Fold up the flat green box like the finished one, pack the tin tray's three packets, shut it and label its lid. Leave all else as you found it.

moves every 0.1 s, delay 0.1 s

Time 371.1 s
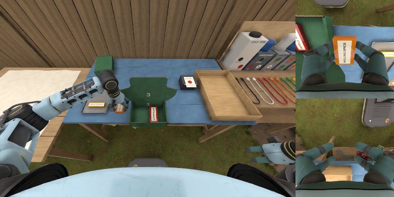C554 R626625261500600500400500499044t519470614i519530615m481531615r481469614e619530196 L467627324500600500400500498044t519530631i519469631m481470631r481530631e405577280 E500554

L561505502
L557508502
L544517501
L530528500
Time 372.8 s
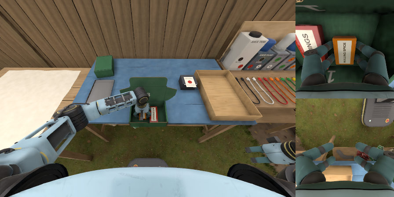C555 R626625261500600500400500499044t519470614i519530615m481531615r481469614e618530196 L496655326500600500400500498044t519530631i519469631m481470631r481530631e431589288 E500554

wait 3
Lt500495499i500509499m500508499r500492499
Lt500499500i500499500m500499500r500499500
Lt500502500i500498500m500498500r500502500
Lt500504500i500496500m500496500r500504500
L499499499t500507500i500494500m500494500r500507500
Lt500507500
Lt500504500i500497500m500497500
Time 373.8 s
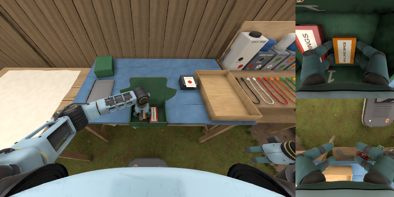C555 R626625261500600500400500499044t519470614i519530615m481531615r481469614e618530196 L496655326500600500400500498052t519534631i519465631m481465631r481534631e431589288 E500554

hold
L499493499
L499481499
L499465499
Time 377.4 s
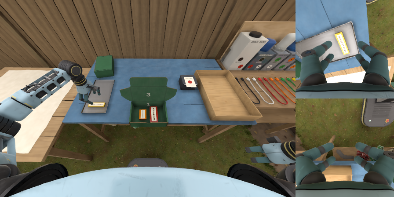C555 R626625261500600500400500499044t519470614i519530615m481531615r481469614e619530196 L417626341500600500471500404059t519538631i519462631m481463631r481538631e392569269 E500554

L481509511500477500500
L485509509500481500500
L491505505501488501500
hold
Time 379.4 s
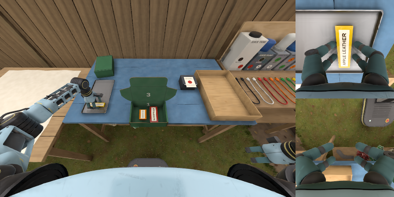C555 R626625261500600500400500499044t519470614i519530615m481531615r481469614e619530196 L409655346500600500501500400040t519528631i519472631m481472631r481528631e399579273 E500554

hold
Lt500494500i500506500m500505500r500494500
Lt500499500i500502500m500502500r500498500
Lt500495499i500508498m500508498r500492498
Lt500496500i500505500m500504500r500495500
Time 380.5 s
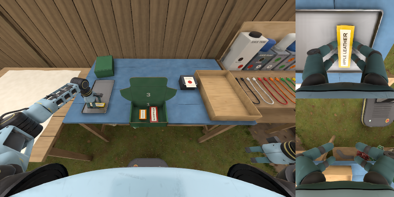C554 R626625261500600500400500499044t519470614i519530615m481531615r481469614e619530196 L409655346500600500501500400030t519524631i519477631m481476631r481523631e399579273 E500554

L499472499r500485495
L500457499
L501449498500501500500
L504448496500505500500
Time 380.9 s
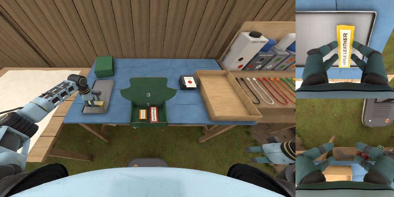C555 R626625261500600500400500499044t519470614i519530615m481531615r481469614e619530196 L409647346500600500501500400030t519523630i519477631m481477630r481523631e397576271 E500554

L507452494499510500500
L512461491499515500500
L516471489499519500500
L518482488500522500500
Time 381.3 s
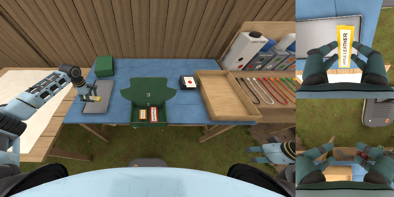C554 R626625261500600500400500499044t519470614i519530615m481531615r481469614e619530196 L411630344500600500491500400030t519523630i519477631m481477630r481523631e393571270 E500554

L518490488500523500500
L518496488500523500500
L518499488499523500500
L519500487499522500500
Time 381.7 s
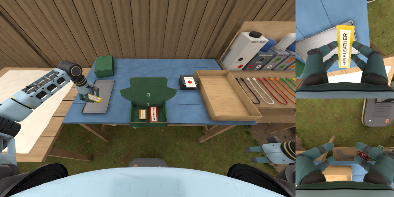C554 R626625261500600500400500499044t519470614i519530615m481531615r481469614e619530196 L418626340499600501465500406030t519523630i519477631m481477630r481523631e391569268 E500554

L519500487499522499500
L518499487500522499500
L518499487500523499500
L518500487500523500500e499497500
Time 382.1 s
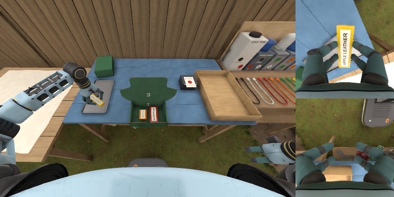C555 R626625261500600500400500499044t519470614i519530615m481531615r481469614e619530196 L424626336500600500441500419030t519523630i519477631m481477630r481523631e391570267 E500554

L518500487500522500500
L518499488500522500500
L518499488500522500500
L518499488499523500500
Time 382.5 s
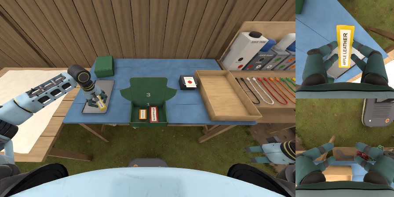C554 R626625261500600500400500499044t519470614i519530615m481531615r481469614e619530196 L431626332500600501421500439030t519523630i519477631m481477630r481523631e390569267 E500554

L518500487499523500500
L518499487500523500500
L518499487500522499500
L518499487500522499500
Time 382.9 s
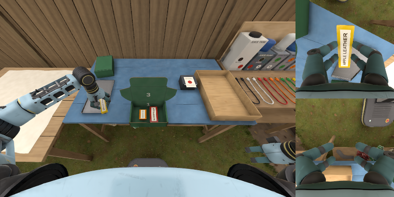C554 R626625261500600500400500499044t519470614i519530615m481531615r481469614e619530196 L437626328499600500407499463030t519523630i519477631m481477630r481523631e391570268 E500554

L519500488500522500500
L524500489500520500500
L531500492500516500500
L543501495500510500500
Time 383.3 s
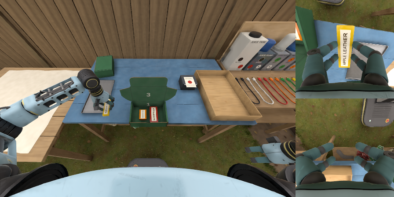C554 R626625261500600500400500499044t519470614i519530615m481531615r481469614e619530196 L445626324500600500401500489030t519523630i519477631m481477630r481523631e392571269 E500554

L554502498
L561503500500502500500
L564502501e542513533
L565502501500500499500
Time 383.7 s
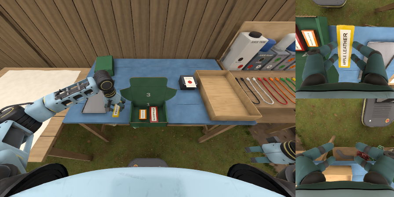C554 R626625261500600500400500499044t519470614i519530615m481531615r481469614e619530196 L462627324499600500400499498030t519523630i519477631m481477630r481523631e401576278 E500554

L564502501
L564502501
L564502501
L565502501
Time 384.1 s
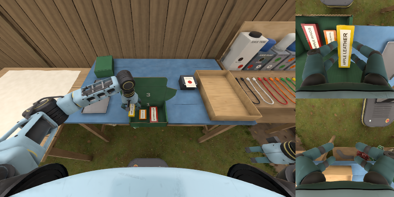C555 R626625261500600500400500499044t519470614i519530615m481531615r481469614e619530196 L485628325499600499400499498030t519523630i519477631m481477630r481523631e418580288 E500554

L564503501
L558507500
L549513500
L533525500
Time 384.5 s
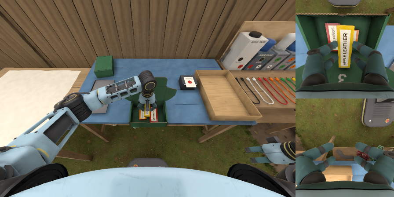C555 R626625261500600500400500499044t519470614i519530615m481531615r481469614e618530196 L507629326499600499400499498030t519523630i519477631m481477630r481523631e438581294 E500554

L518535500
L506540500
L500538500
L498532499
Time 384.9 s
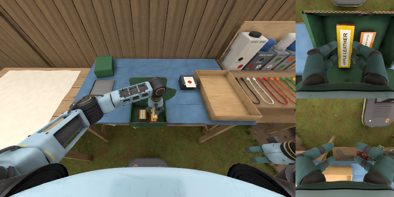C555 R626625261500600500400500499044t519470614i519530615m481531615r481469614e618530196 L516640326499600499400499498030t519523630i519477631m481477630r481523631e447584293 E500554

L498524499
L498514499
hold
hold
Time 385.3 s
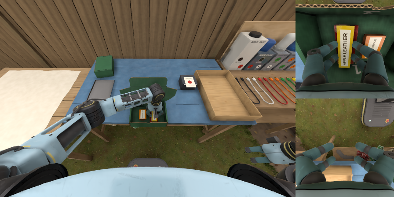C555 R626625261500600500400500499044t519470614i519530615m481531615r481469614e618530196 L516649326500600500400500498030t519523630i519477631m481477630r481523631e448587291 E500554

hold
Lt500494499i500511497m500511497r500489497
Lt500498500i500504499m500504499r500496499
Lt500501500i500499500m500499500r500501500
Lt500503500i500497500m500497500r500503500
Lt500505500i500495500m500495500r500505500
Lt500510500i500489500m500490500r500511500
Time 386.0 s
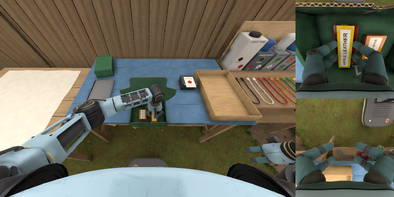C555 R626625261500600500400500499044t519470614i519530615m481531615r481469614e618530196 L516650326500600500400500498033t519525631i519476631m481475631r481525631e448587291 E500554

Lt500507500i500491500m500492500r500509500
Lr500506500
hold
hold
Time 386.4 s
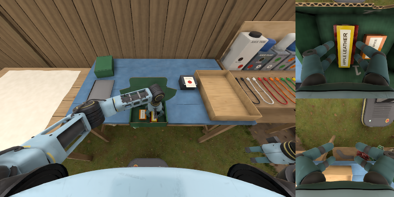C555 R626625261500600500400500499044t519470614i519530615m481531615r481469614e618530196 L516650326500600500400500498050t519533631i519467631m481467631r481534631e448587291 E500554

L500498499
L499491499
L499482499
L499472499e496489508
L499465499
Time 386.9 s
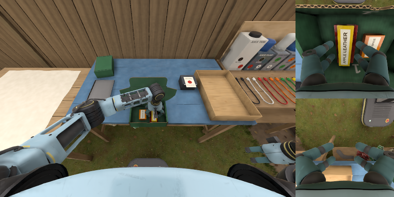C555 R626625261500600500400500499044t519470614i519530615m481531615r481469614e618530196 L516647326500600500400500498051t519534631i519466631m481466631r481534631e448586292 E500554

L499460499
L499458499
L499469499
hold
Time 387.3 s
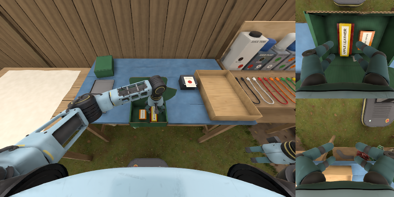C555 R626625261500600500400500499044t519470614i519530615m481531615r481469614e618530196 L516634326500600500400500498051t519534631i519466631m481466631r481534631e446581295 E500554

hold
hold
hold
R486495514504494503500t500504496i500497496m500496496r500504496 L479493496504507497500t500495500i500505500m500505500r500495500
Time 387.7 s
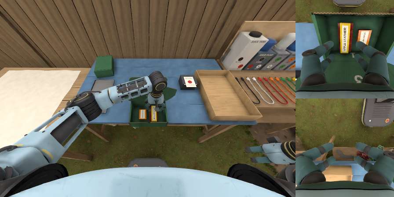C555 R626625261500600500400500499044t519470614i519530615m481531615r481469614e618530196 L516630326500600500400500498051t519534631i519466631m481466631r481534631e446580295 E500554

R474490529507487506500 L458487492507513494500
R463487540510482508500i500497497 L441483489510518492500
R461486543511481508500t500503498i500497498m500497498r500503498 L436482489510519492500t500496500i500505500m500504500r500495500
R461487543511481508500i500497499m500497499r500503499 L436482488510519492500t500496500i500505500m500504500r500495500
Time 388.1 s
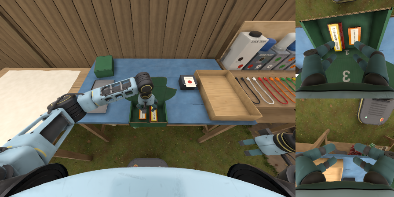C555 R617622271493599507402494483037t519474611i519527611m481527611r481473611e620532198 L502626324508599509401506514043t519529631i519470631m481470631r481530631e431580293 E500554

R462487543511481509500t500506497i500490496m500491496r500509496 L438481488510519492500t500498500m500504500
R463487543511481509500t500502499i500497499m500497499r500503499e517520524 L439481489510519492500t500489497i500518495m500518495r500482495
R463487543511481509500t500505497i500492495m500492495r500508495 L439482490510519493500t500496500i500507499m500506499r500493499
R462487544511481508500t500497501i500504501m500504501r500496501 L445482494510519493500t500488497i500517495m500516495r500483495
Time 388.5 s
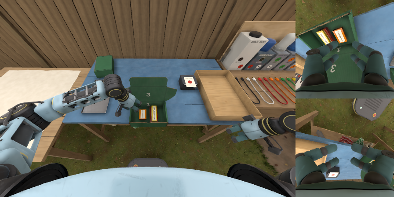C555 R603617287480597516409487460027t519478608i519521609m481521609r481479609e626538206 L481619320521596518408513537025t519522629i519480629m481480629r481520629e404577280 E500554

R462487544511481509500i500504501m500504501 L452483499510520492500t500505502i500492502m500493503r500508502
R462487544511482509500 L462485507510520492500
R463487544511482509500 L469486512510519492500i500489503
R463487544511482509500 L474486515510519492500
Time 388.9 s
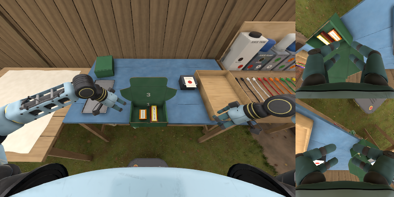C554 R590613303465591521422485439032t519475609i519524609m481524609r481476609e632544219 L466614321534591523421515559029t519523631i519478630m481479631r481521630e388567263 E500554

R463487544511481509500 L475486516511519491500
R463487544512481509500 L475486516511519491500m500499500
R462487544512481508500 L475486515511519491500
R462488544512482508500 L477487516511519492500
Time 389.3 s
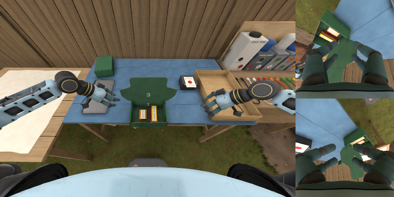C555 R576609319450584523441486421033t519475609i519524609m481525609r481475609e634548235 L457609326549584524438514578033t519525631i519476631m481475631r481525631e383561254 E500554

R462491543511482509500 L481489517511519492500
R462500542511482509500 L493497522511519492500
R461510541511482509500 L506505526511519491500
R461520540511482509500 L518513530511519491500
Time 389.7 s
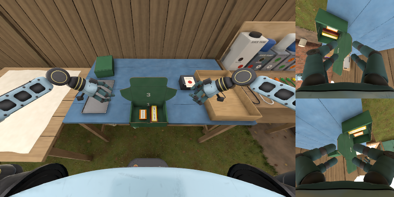C554 R562606334437575520462492408033t519475609i519524609m481525609r481475609e632553253 L453606333562575522459508591033t519525631i519476631m481475631r481525631e382561253 E500554

R462525537511483508500e476521548 L524516531510518492500e522527534
R474520524508488506500e481515534 L519512522508512495500
R487511511 L511506510
hold
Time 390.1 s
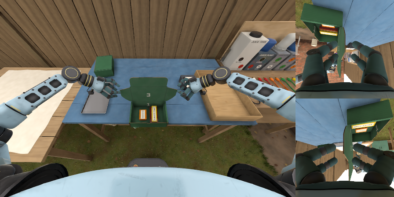C555 R550613344427567514480499402033t519475609i519524609m481525609r481475609e624559268 L459610342572567516478501597033t519525631i519476631m481475631r481525631e389569262 E500554

hold
L500499498500500500500
hold
hold
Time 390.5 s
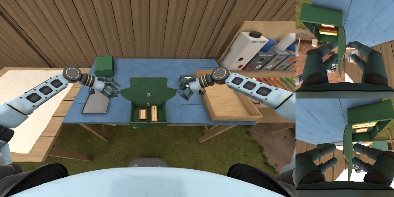C555 R550613345427567515481500402033t519475609i519524609m481525609r481475609e624559270 L460610343572567517478500598033t519525631i519476631m481475631r481525631e389570264 E500554

R492508500t500505500i500495500m500495500r500505500 L509508500t500495500i500505500m500506500r500496500
R485515499 L517516500
R481519499i500495500m500495500 L522520500t500495500i500505500r500496500
R481518500t500505500i500495500m500495500r500505500 L521519500t500495500i500505500m500506500r500496500
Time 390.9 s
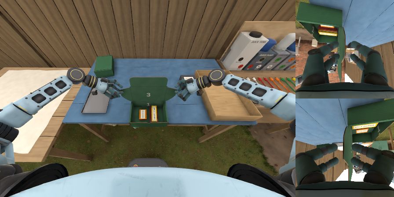C555 R547617345427567514481500402025t519479609i519521609m481521609r481479609e623561271 L463614343573567516478500598026t519521631i519479631m481480631r481522631e390571265 E500554

R484515499t500505500i500495500m500495500r500505500 L517514499t500495500i500505500m500506500r500496500
R487511498t500505500i500495500m500495500r500505500 L513511498t500495500i500505500m500506500r500496500
R492506498t500505500i500495500m500495500r500505500 L508506498t500495500i500505500m500506500r500496500
Rt500505500i500495500m500495500r500505500 Lt500495500i500505500m500506500r500496500
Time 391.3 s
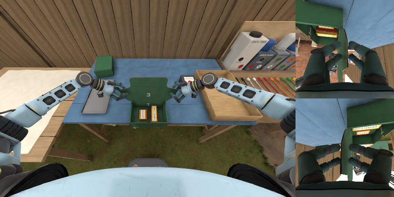C555 R541622345427567514480500402015t519485609i519515609m481516609r481484609e620563274 L469619343573567516478500598015t519515631i519484631m481486631r481518631e393575267 E500554

Rt500505500i500495500m500495500r500505500 Lt500495500i500505500m500506500r500496500
R500500499500502499500t500505500i500495500m500495500r500505500 L500500499500499500500t500495500i500505500m500506500r500496500
R500500497501508499500t500505500i500495500m500495500r500505500 L500500497501492500500t500495500i500505500m500501499r500496500
R499500495501515500500t500499500i500495500m500499500r500505500 L501500494501484500500t500500499i500505500m500500499r500496500
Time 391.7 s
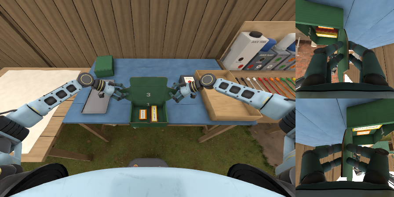C555 R541622345428567516479500402003t519490610i519510609m481510609r481489609e620564274 L470619343572567517477500597004t519511632i519490631m481490632r481514631e393575267 E500554

R499500493502521500500i500495500r500505500 L502500490502479500500i500505500r500501500
R498500492503523500500t500504497i500496497m500495496r500504497 L503500489502477500500t500493497i500507497m500510496r500493497
R497500492503523501500t500512492i500489490m500486490r500511490 L504500489503477499500t500480490i500523485m500527485r500476487
R496500493503523502500t500516487i500484482m500480482r500516483 L505500491503477498500t500470482i500534472m500539471r500463474
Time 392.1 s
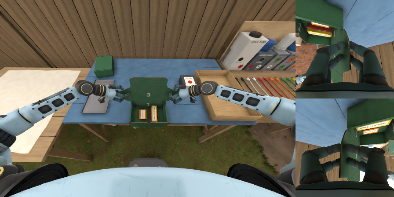C555 R541623344434567534456503410000t519490609i519505609m481510609r481494609e623561270 L470620341565567536454497589000t519511631i519495630m481490631r481510630e389573262 E500554

R495501492503522502500t500516486i500483481m500480480r500517481 L506501491504478498500t500468479i500537467m500541466r500465472
R494501493504523503500t500514487 L507501491504478498500i500536469m500540467
R494501494505523503500m500481482r500517482 L508501491504477498500i500535469
R494501496506524503500t500513489i500483484m500482483 L509502493505477497500t500470480
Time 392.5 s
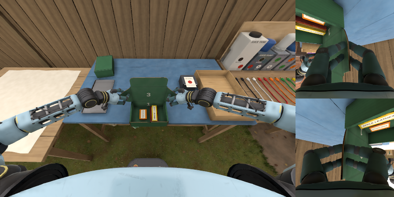C554 R539623342445564553434505425000t519493607i519505607m481507607r481495607e625561267 L472620339554564555432494573000t518509630i519497629m481493630r481506628e387572257 E500554

R493501498506524503500 L510502495505477496500m500539468
R493501499506524503500 L510503496506477496500
R492501499506523504500 L510503497506476496500
R492501499507523504500 L510503497506476496500
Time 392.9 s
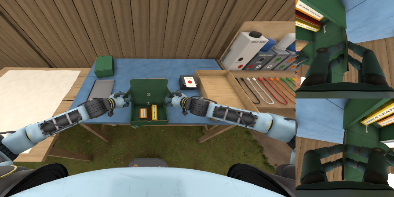C554 R538624341460559570416506446000t519493607i519505607m481507607r481494607e624570265 L474621337539559571415493552000t518508630i519496629m481494630r481506628e390581254 E500554

R492501498507523504500e481529508 L510503497506477496500
R491501498506523504500e478529510 L510502497506477496500
R491502498506523504500e475530511 L511503497506477495500
R492502498507523504500 L511504498507478495500
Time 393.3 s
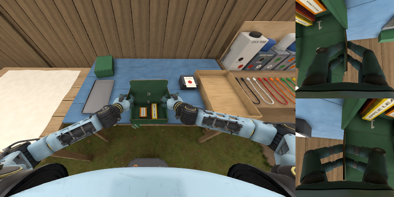C555 R536624341478552582404504471000t519493607i519505607m481506608r481494608e619579266 L477622336520552583404495526000t518508630i519496629m481494630r481506629e399594252 E500554

R492503498508522504500 L511505498507478495500t500471481r500465471e538531496
R492503498508522505500 L511505498508479494500
R492504499508522505500 L510505498508479494500
R493505498508521505500 L510506498509480495500
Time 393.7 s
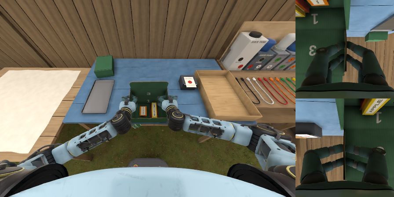C555 R534625341497544590400499498000t519493607i519505607m481506608r481494608e609590269 L480623336500544590400501500000t519508630i519496629m481494630r481506629e411605250 E500554

R494507496512516504500 L508509496512484496500
R496509495516511503500 L506512494515489497500
R497511493519506501500t500512490m500482481r500518481 L503515492519495498500
R499513491521502499500 L502517491522499500500
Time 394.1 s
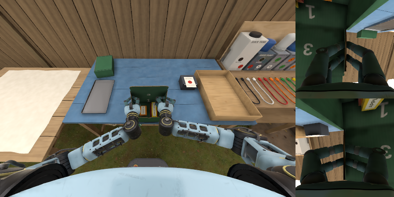C555 R533627340512530595401492515000t519493607i519505607m481506608r481494608e600598269 L482626335485531594402508482000t519508630i519496629m481494630r481506628e422611248 E500554

R500514490523499498500 L500519490523501502500
R500515490522497497500e492508496 L500519490522503503500
R500511493516498498500 L500514493515503502500
R500506496508499498500
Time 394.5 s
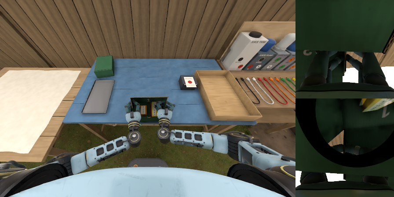C554 R533631337511505599401489511000t519493607i519505607m481506608r481494608e597602266 L482631332486505599402511486000t519507629i519495629m481494630r481506629e422612245 E500554

hold
L500502499t500472482r500465470
hold
Rt500509493i500486488m500486486r500514486
R499500500t500503498i500495497m500495496r500505496
Rt500499500i500501500m500501500r500499500
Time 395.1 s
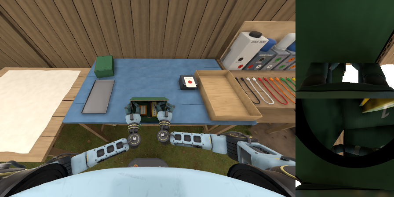C555 R533632337510501600401489510000t519493607i519505607m481506608r481494608e596602266 L482631332488501599401511488000t519507630i519495629m481494630r481506628e422612244 E500554

Rt500497500i500503500m500503500r500497500
Rt500495500i500505500m500505500r500496500
Rt500484501i500518500m500518500r500483500
Rt500469510i500529510m500528510r500468509 Lt500472483i500537468
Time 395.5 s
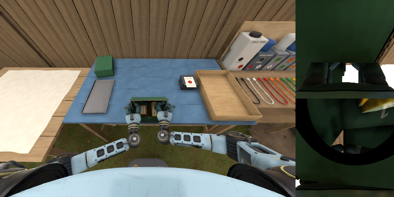C555 R532632337510500600401489510003t519490608i519508608m481509608r481490608e596602266 L482631332488501599401511488000t519507630i519495629m481494630r481506628e422612245 E500554

Rt500457520i500530519m500530519r500460518
Rt500472517r500477517
Rt500492509r500491510
Rt500507502i500504504r500502504
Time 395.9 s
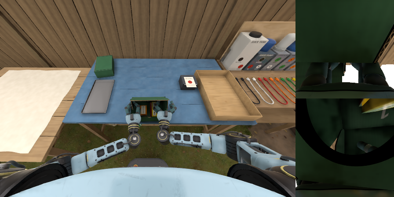C554 R533632337510501599401490510072t519450626i519538623m481538624r481455624e596603266 L482631332488501599401511488000t519507630i519495629m481494630r481506628e422612245 E500554

Rt500509500
Rm500502501r500502501
hold
R500499498m500503500r500501500
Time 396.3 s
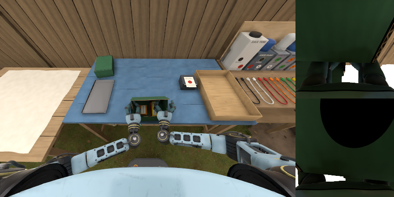C554 R533632337511501599401490511068t519458627i519542627m481541628r481457628e596603266 L482631332488501599401511488000t519507630i519495629m481494631r481506628e422612245 E500554

R501498493
R501498485
R501499473m500501500
R501499463m500499500
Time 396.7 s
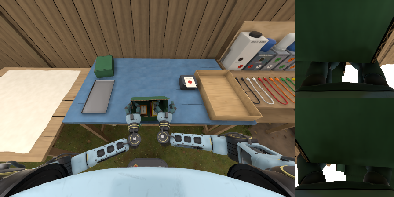C555 R533631334511501599401490511068t519458627i519542627m481543628r481458628e596603265 L482631332488501599401511488000t519507630i519495629m481494631r481506628e422612245 E500554

R503499462
R504499467
R512500479
R521499490500499499500e519489495
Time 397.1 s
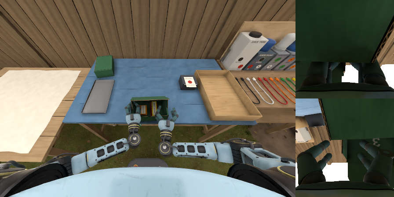C554 R534631322510501599401490510068t519458627i519542627m481543628r481458628e599604260 L482631332488501599401511488000t519507630i519495629m481494631r481506628e422612245 E500554

R536497497496496496500e536474495
R546494501492491492500e550459493
R548490506490488488500
R541487511489487487500
